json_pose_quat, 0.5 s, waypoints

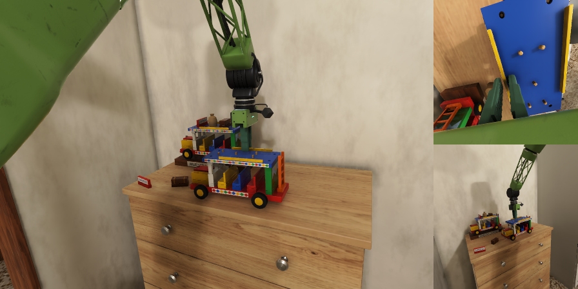R 900 95 134, -3 0 -100, -100 -6 3, 14. Base. Camera 148 -239 391, 83 49 -27, 49 -87 -8
{"arm": {"position": [0.900, 0.095, 0.134], "rotation": [0.012, 0.727, -0.687, -0.011], "gripper": 0.014}, "base": [0.000, 0.000, 0.000]}

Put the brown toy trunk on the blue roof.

{"arm": {"position": [0.895, 0.096, 0.156], "rotation": [0.010, 0.755, -0.656, -0.011]}}
